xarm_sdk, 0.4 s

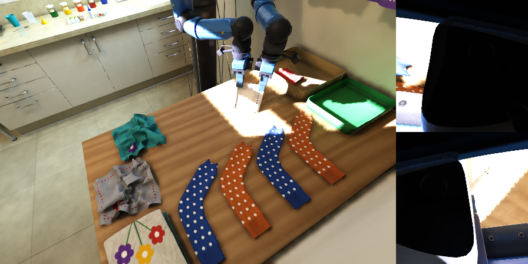R 453 -101 93, 7 2 -100, 69 -72 3, 2. L 519 -36 93, -1 -7 -100, -69 72 -4, 2. Base. Camera 1005 -514 601, -60 21 -77, 42 90 -8
right.set_servo_cartesian([453.1, -100.8, 93.4, 178.2, -3.6, 43.8])
right.set_gripper_position(20)
left.set_servo_cartesian([519.0, -35.9, 93.5, -177.5, -3.2, -136.2])
left.set_gripper_position(18)
base.move(0.0, 0.0, 0.0)

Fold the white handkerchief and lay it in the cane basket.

right.set_servo_cartesian([475.3, -83.0, 151.7, 172.4, -3.7, 55.5])
right.set_gripper_position(0)
left.set_servo_cartesian([526.8, -6.1, 151.9, -172.1, -3.3, -125.6])
left.set_gripper_position(0)
